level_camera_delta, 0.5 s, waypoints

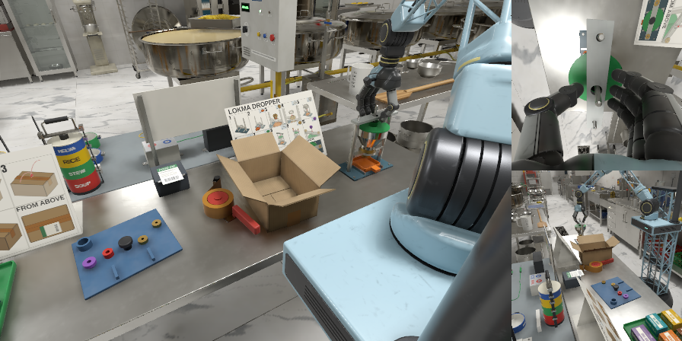R 443 424 1004, -2 100 3, -46 -4 88, 46, tips 0 -36 176, 30 33 178, 0 34 178, -30 33 178. Camera 1470, -1 56 83, 100 3 0

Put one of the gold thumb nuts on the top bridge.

R489463495500500501498t500500500i500499500m500499500r500500500
